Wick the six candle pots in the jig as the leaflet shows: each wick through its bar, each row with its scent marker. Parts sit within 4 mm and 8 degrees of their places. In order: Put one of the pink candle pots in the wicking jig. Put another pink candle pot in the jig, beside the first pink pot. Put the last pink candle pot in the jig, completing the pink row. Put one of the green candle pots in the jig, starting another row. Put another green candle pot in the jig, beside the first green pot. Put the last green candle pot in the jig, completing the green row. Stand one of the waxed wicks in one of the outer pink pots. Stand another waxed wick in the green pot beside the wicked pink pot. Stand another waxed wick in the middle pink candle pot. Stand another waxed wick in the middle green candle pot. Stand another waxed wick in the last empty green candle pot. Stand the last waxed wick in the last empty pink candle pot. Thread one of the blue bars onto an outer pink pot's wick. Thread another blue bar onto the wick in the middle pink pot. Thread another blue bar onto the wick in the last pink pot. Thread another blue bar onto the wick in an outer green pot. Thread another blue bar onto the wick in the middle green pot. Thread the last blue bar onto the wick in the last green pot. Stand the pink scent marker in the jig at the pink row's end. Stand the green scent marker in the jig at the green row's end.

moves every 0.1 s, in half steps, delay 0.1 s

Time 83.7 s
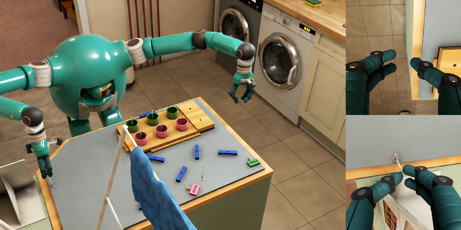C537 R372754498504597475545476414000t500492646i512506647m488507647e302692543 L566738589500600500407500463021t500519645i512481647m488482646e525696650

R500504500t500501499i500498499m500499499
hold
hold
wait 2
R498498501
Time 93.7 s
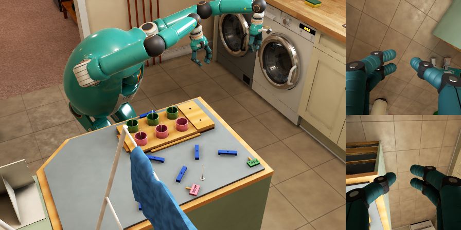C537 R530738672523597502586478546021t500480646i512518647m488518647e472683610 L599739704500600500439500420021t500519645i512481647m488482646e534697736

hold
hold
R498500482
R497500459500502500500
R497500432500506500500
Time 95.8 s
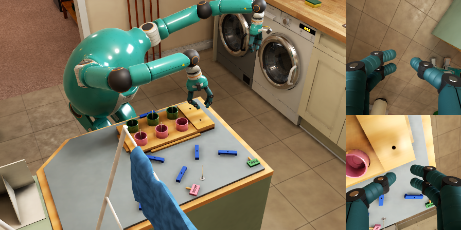C537 R523739576523597496596478517021t500480646i512519647m488518647e442685546 L599738704500600500439500420021t500519645i512481647m488482646e534697736

R494498391500512500500
R494500389499512498500
R494500389499512498500e470506480
R494502389498510501500
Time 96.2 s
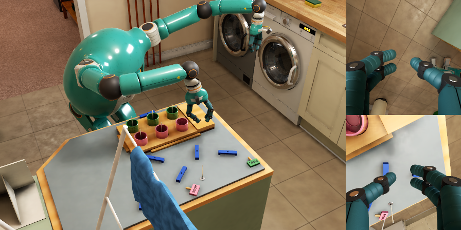C537 R521739551523597495597477509021t500480646i512519647m488518647e434688540 L599739704500600500439500420021t500519645i512481647m488482646e534697736

R494500391497510499500
R492504391499510498500
R492506389500510500500
R494508389500510500500
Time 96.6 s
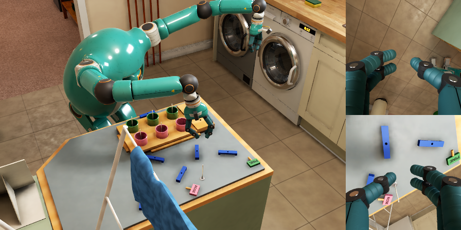C537 R519739527523597493597477502021t500480646i512519647m488518647e432692538 L599738704500600500439500420021t500519645i512481647m488482646e534697736

R495512394497508499500e513514500
R495516405497506499500e516512503
R495520420497506499500
R497522446
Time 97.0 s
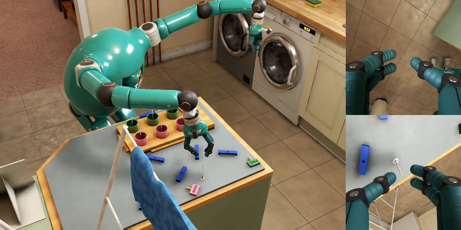C537 R518743507523597492597477497021t500480646i512519647m488518647e435696538 L599738704500600500440500420021t500519645i512481647m488482646e534697736

R498520469
R500512487500502500500
hold
hold
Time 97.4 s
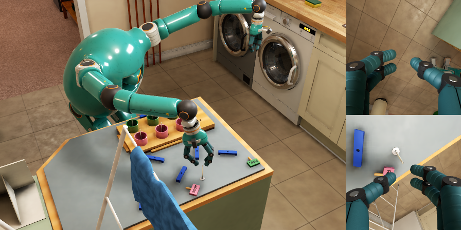C537 R518746503523597492597477495021t500480646i512519647m488518647e437698539 L599739704500600500440500420021t500519645i512481647m488482646e534697736

hold
R502510506t500505500i500496500m500495500
R505522509t500506500i500495500
R504530507t500506500i500495500m500494500
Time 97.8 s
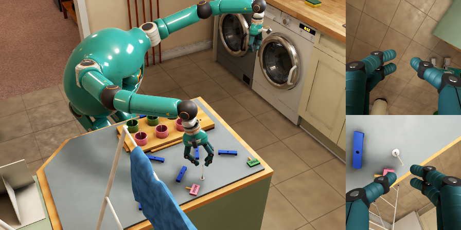C537 R518748504523597492597477495015t500483646i512516647m488515647e436699538 L599739704500600500440500420021t500519645i512481647m488482646e534697736

R504532505t500506500i500495500m500494500
R501528502t500506500i500495500m500494500
R500522500t500506500i500495500m500494500
R500516500t500506500i500495500m500494500
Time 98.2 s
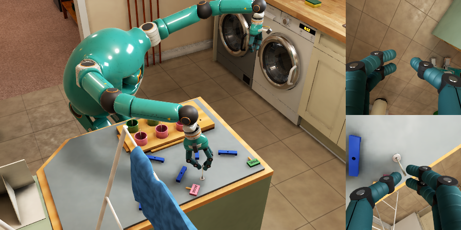C537 R519754504523597492597477495003t500490646i512511647m488509647e436701537 L599739704500600500439500420021t500519645i512481647m488482646e534697736

R500510500i500495500m500495500
Ri500495500
Rt500502499i500498499m500498499
Ri500499499
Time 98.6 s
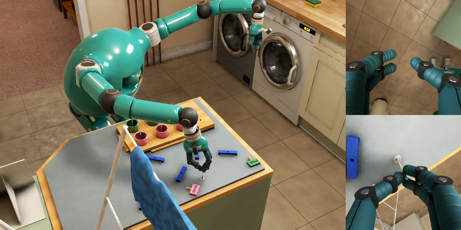C537 R519755505523597492597477495000t500494646i512507647m488505647e436702537 L599739704500600500439500420021t500519645i512481647m488482646e534697736

Rt500504499i500498499m500498499
hold
R500498500
R501486502
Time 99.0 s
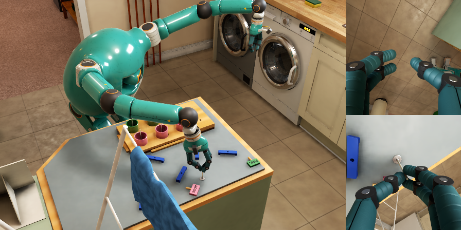C537 R519755504523597492597477495000t500495646i512508647m488505647e436702537 L599739704500600500439500420021t500519645i512481647m488482646e534697736

R499472504t500502499
R496450514
R492434528e484458503
R486430555e470452499
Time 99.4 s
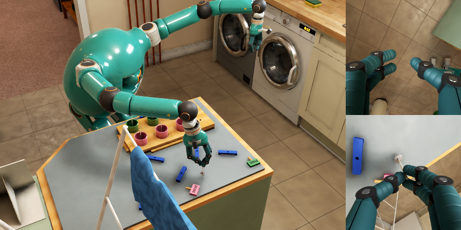C537 R518745508523597492597477495000t500495646i512508647m488505647e434696538 L599739704500600500439500420021t500519645i512481647m488482646e534697736

R480438580
R474456597
R472472603
R470486608
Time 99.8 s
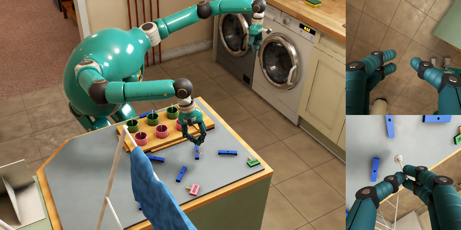C537 R513735527523597491597476496000t500495646i512508647m488505647e425689536 L599739704500600500439500420021t500519645i512481647m488482646e534697736

R470492610503500501500
R470498610e484480503
R470502610
R470504610
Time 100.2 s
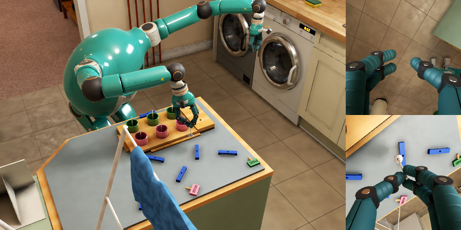C537 R507734551523597491597476495000t500495646i512508647m488505647e421685536 L599739704500600500439500420021t500519645i512481647m488482646e534697736

R472504608
R474508595503500501500
R480510580
R486512555e511488509
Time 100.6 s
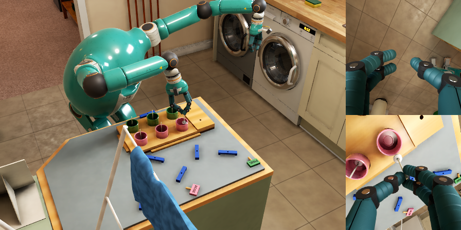C537 R501736571523597491597476495000t500495646i512508647m488505647e424683538 L599738704500600500440500420021t500519645i512481647m488482646e534697736

R491514532
R497508516
R497504505
hold
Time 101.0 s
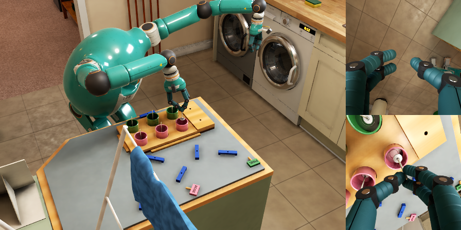C537 R500737576523597491597476495000t500495646i512508647m488505647e425682539 L599739704500600500440500420021t500519645i512481647m488482646e534697736

hold
R501516496499500503500
R501532496496500506500
R499540496
